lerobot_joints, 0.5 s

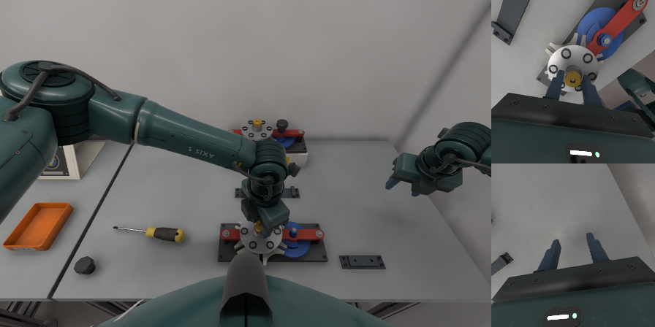R joints 60 74 -73 108 -118 72 60, 460 -398 118, 29 -13 -95, -38 -93 1, 50. L joints 92 6 -113 98 -91 68 31, 369 -36 92, 0 0 -100, -88 -48 0, 35. Torso joints 497. Base. Head 0 46. Camera 110 0 566, 70 0 -72, 0 -100 0
{"right_j1.pos": 59.8, "right_j2.pos": 73.8, "right_j3.pos": -72.8, "right_j4.pos": 108.3, "right_j5.pos": -117.9, "right_j6.pos": 71.7, "right_j7.pos": 60.0, "right_grip.pos": 45, "left_j1.pos": 92.2, "left_j2.pos": 5.6, "left_j3.pos": -112.7, "left_j4.pos": 98.1, "left_j5.pos": -91.0, "left_j6.pos": 67.5, "left_j7.pos": 31.0, "left_grip.pos": 31, "t1.pos": 496.7, "forward.pos": 0.0, "left.pos": 0.0, "turn_left.pos": 0.0, "pan.pos": 0.1, "tilt.pos": 45.8}

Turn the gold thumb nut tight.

{"right_j1.pos": 59.9, "right_j2.pos": 73.9, "right_j3.pos": -72.9, "right_j4.pos": 108.3, "right_j5.pos": -118.0, "right_j6.pos": 71.6, "right_j7.pos": 60.0, "right_grip.pos": 45, "left_j1.pos": 91.4, "left_j2.pos": 5.8, "left_j3.pos": -111.9, "left_j4.pos": 98.1, "left_j5.pos": -91.9, "left_j6.pos": 68.5, "left_j7.pos": 95.5, "left_grip.pos": 31, "t1.pos": 497.4, "forward.pos": 0.0, "left.pos": 0.0, "turn_left.pos": 0.0, "pan.pos": 0.2, "tilt.pos": 45.7}
